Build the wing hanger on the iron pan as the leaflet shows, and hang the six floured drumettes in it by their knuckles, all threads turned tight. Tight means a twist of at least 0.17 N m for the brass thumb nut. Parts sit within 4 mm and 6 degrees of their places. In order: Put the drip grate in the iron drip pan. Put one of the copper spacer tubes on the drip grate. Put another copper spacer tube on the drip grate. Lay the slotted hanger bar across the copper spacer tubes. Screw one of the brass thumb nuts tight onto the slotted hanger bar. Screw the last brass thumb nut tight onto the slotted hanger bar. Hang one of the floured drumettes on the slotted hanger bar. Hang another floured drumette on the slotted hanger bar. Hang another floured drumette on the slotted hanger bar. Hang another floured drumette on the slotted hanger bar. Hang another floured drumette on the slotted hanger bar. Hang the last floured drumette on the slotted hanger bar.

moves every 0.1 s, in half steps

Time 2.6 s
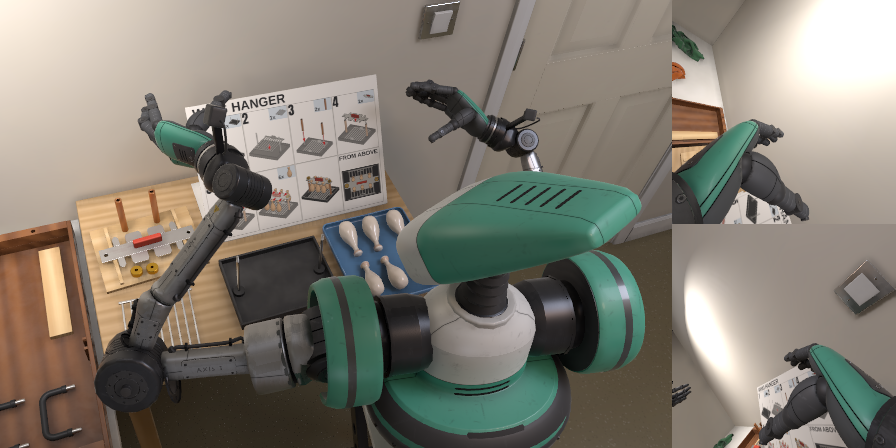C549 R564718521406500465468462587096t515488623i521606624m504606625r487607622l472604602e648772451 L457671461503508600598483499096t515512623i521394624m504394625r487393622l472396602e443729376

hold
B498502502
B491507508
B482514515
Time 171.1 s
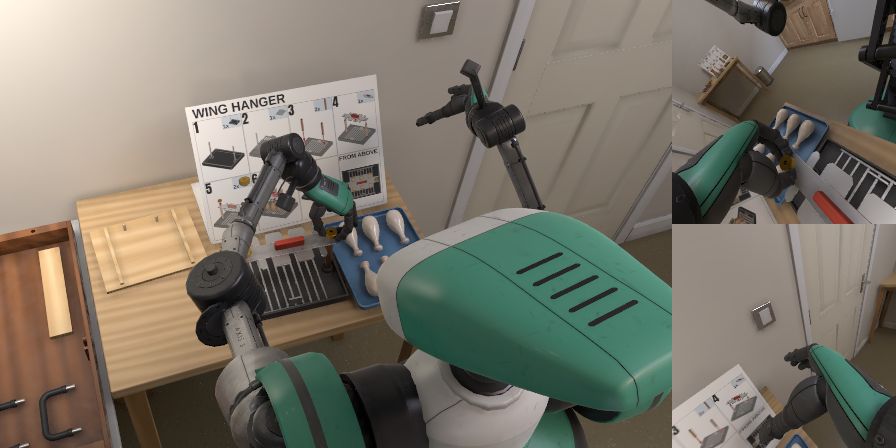C549 R569705510441564549563500577096t515488623i521606624m504606625r487607622l472604602e622735421 L519759471499600501401499515017t516469624i524437625m506438624r490458556l478458551e477706397

L507498499498536499500
hold
hold
Lt497488497r500499500
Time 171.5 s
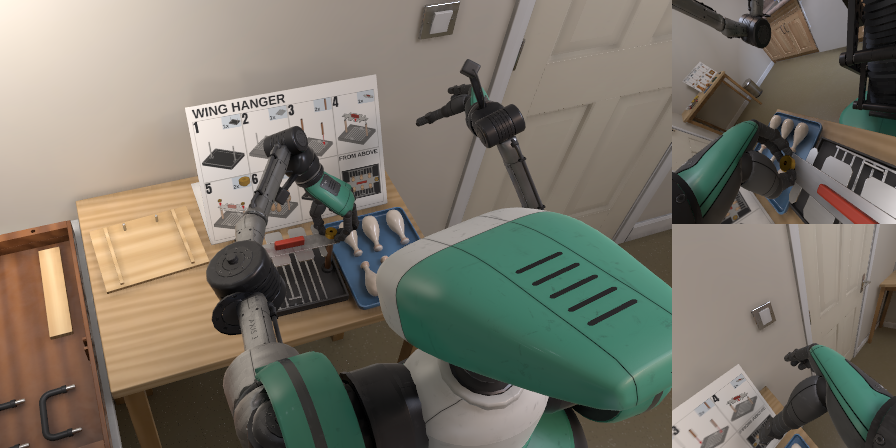C549 R569705510441564549563500577096t515488623i521606624m504606625r487607622l472604602e622735421 L519759471499600500403499524017t515470624i524437625m506438624r490458556l478458551e484703400

L506498501500498500500t499494499i500502500m500501500
L506498501500490500500t501500500i500499500m500500499r500501500
L504500502500460500500t501501500m500499500r500501500e440516477
L502500501501430498500t500501500i500498500m500498500
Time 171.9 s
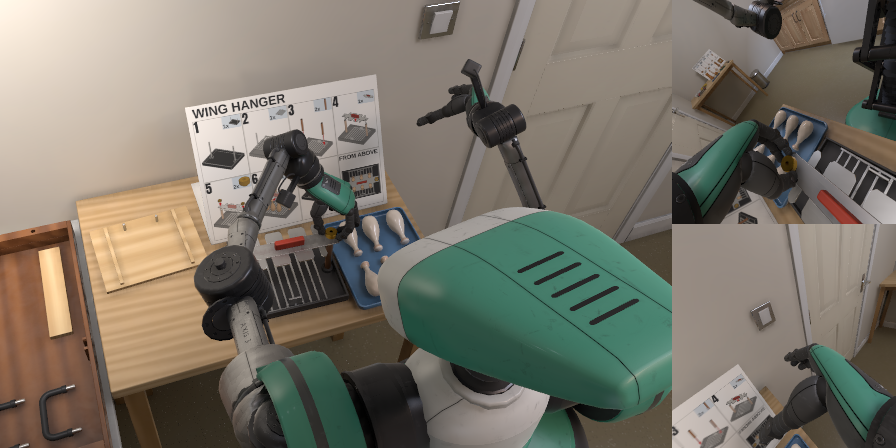C549 R569705510440564549563500577096t515488623i521606624m504606625r487607622l472604602e622735421 L519759472498600500400498506020t516472625i524436625m506438624r490458556l478458551e479704398

L498500499501410498500t500501499i500497500m500497500
L499498497501400498500i500499500
L499498497501396498500e423502449
L501498498502398496500m500498501r500500501l500500501
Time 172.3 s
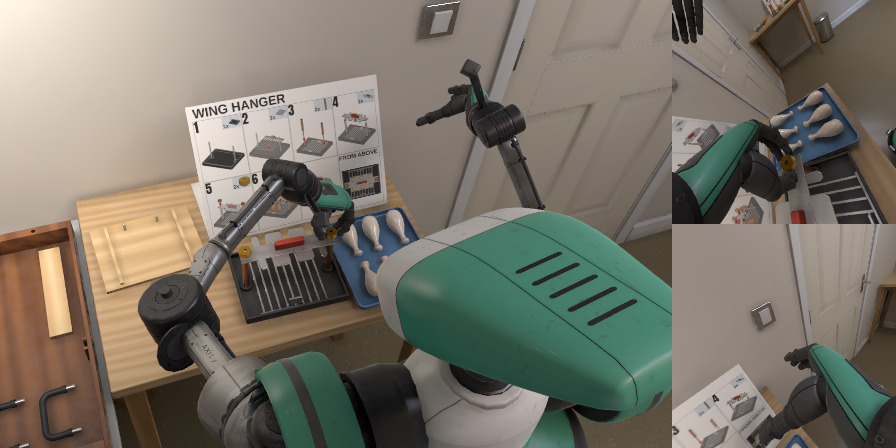C549 R569705510440564549563500577096t515488623i521606624m504606625r487607622l472604602e622735421 L519759471498600500419499442023t516473624i524435625m506435624r490458556l478458551e461708387

L501498498502402496500t499501500i500499500m500498501r500500503l500502504e463500471
L503498499501402498500t499501501i500498501m500498501r500501503l500501503
L501500498501400498500r500503504l501502505
L500498500501396498500m500499500r500503504
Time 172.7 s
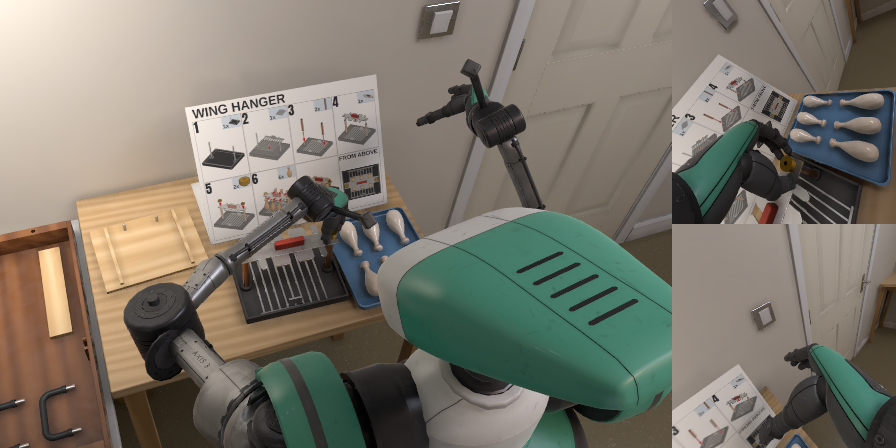C549 R569705510440564549563500577096t515488623i521606624m504606625r487607622l472604602e622735421 L519759471500600500473500404026t515474624i524433626m506433625r490460560l478460555e456708383

L500498500500390500500l500500503
L500498500500382500500r500500502l500500502
L501500498500378500500r500500502l500500502e577512546
L501500498500378500500t500495500i500506500m500503501r500499503l501501502
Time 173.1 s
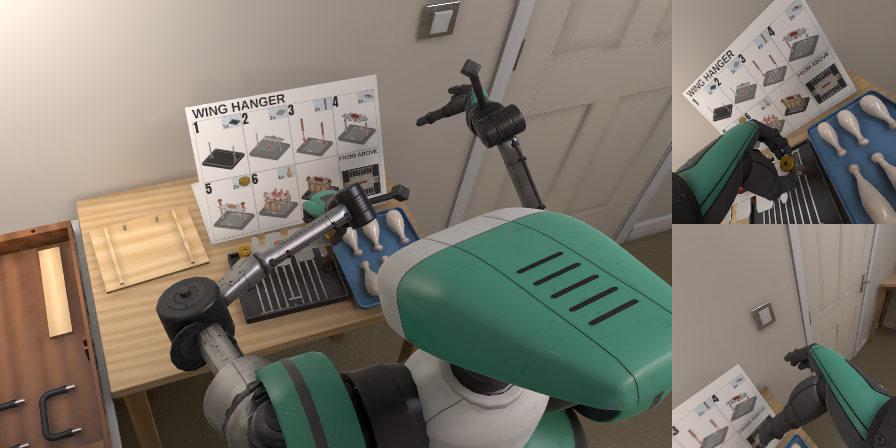C549 R569705510441564549563500577096t515488623i521606624m504606625r487607622l472604602e622735421 L519759471501600500550500413026t515474625i524433626m506433625r490461564l478460558e466712389

L502500496497380501500t500494500m500504501
L503500495497396501500m500504501r500499502
L502500496497440501500t501496499m500500499
L499500497499496502500t501493498i499504498m500502498r500499499l500500499
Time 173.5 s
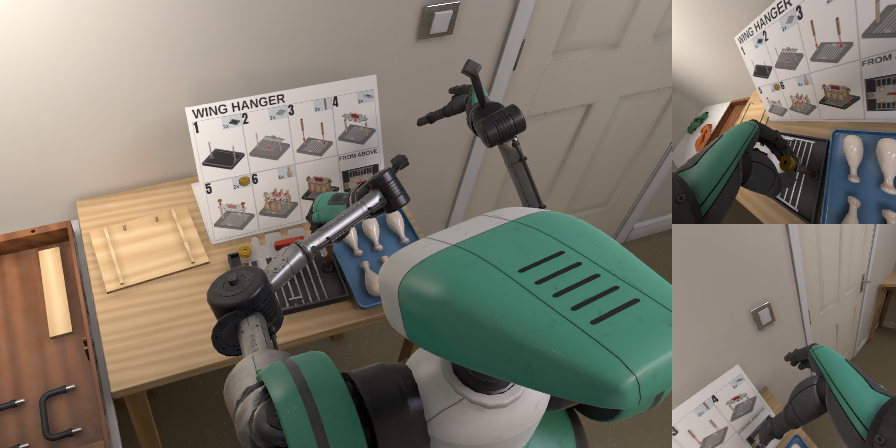C549 R569705510440564549563500577096t515488623i521606624m504606625r487607622l472604602e622735421 L519759471501600500589500453019t515470625i524437626m506435625r490460566l479461559e483713396

L498500499499558502500t501489497i498506498m500505497r500500497l500500497e445492484
L496500500499598502500t501493497i499505498m500504498l501500497
L496498500499618502500t500491497i499506498m500505498r500500497
L497500501499620502500t500488497i499507498m500504499r500500497l501499498e407484454
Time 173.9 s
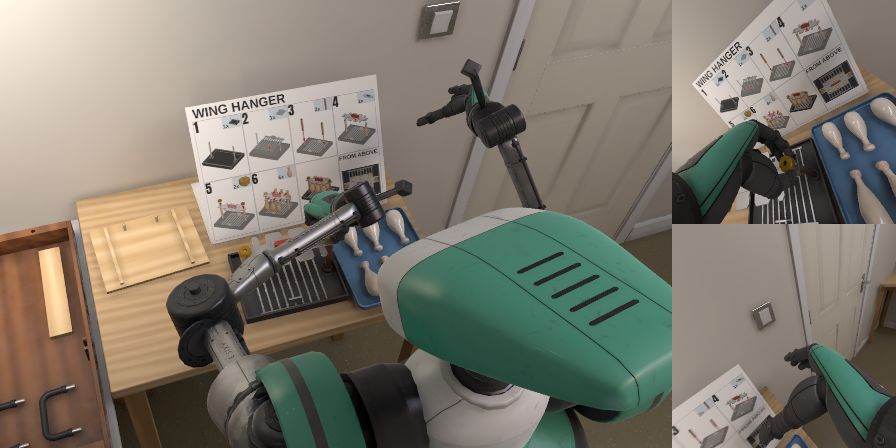C549 R569705510440564549563500577096t515488623i521606624m504606625r487607622l472604602e622735421 L519759471500600500542500409017t516470624i524438625m506437624r491460562l479461556e469712391

L499500502500622500500t499486497m500504499l500500498
L499498502498618499500t499486496i499507498m500504499r500500497l500500498
L498498504500612500500r500500497l500500498e459476475
L498500504501604498500m500505498l500499498
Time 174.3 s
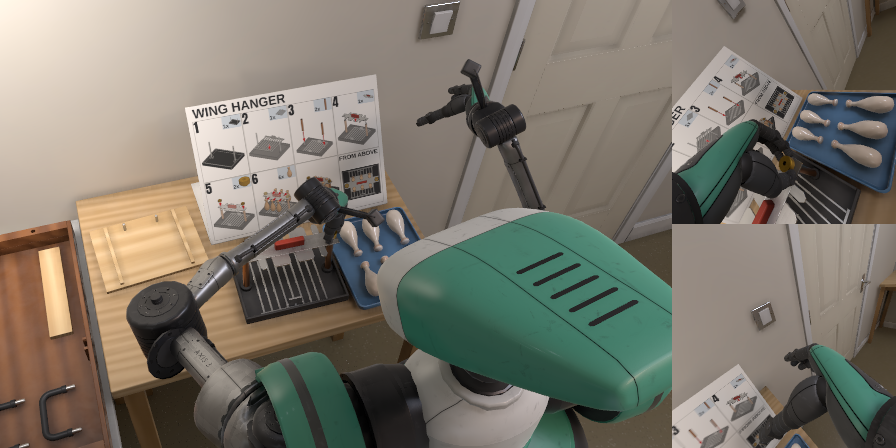C549 R569705510440564549563500577096t515488623i521606624m504606625r487607622l472604602e622735421 L519759471499600499465499406017t515470624i524439625m506437625r491460559l479460554e457708384

L498498504501600498500r499499498l500499498
L500500504501598498500
L500500504500600500500
L502500505498604499500r500499499l500499499
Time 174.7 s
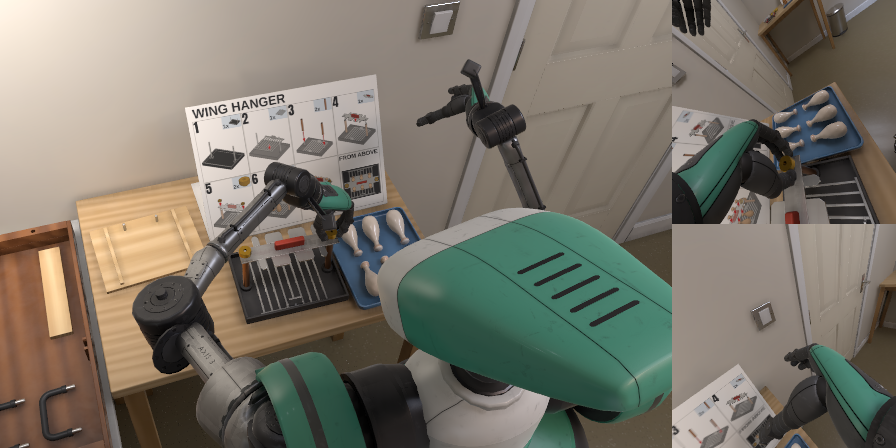C549 R569705510441564549563500577096t515488623i521606624m504606625r487607622l472604602e622735421 L519759471498600500414499449017t515470624i524439625m507437624r490459558l479459552e459707386

L503498504499606497500
L503500504499600497500
L505500503501594498500m499504499r500499499
L506498501500574500500
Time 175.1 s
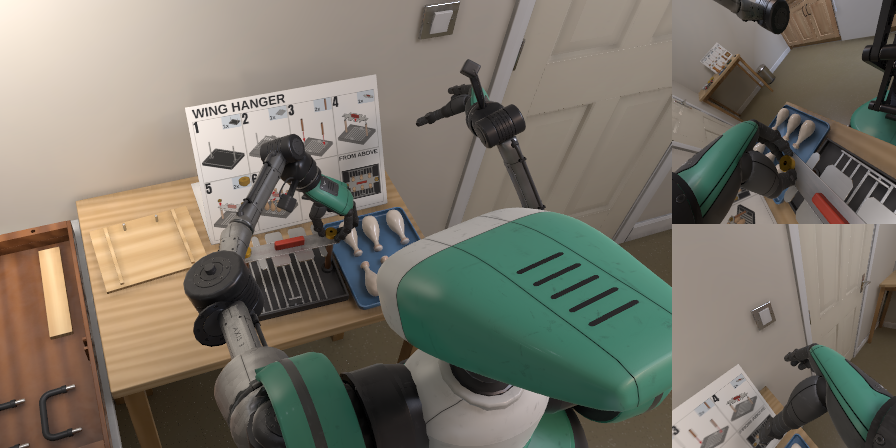C549 R569705510441564549563500577096t515488623i521606624m504606625r487607622l472604602e622735421 L519759471499600501401499513017t516470624i524439625m506438624r490458556l478459551e476705396

L506498501500542500500
hold
Lt497486496r500499499
hold
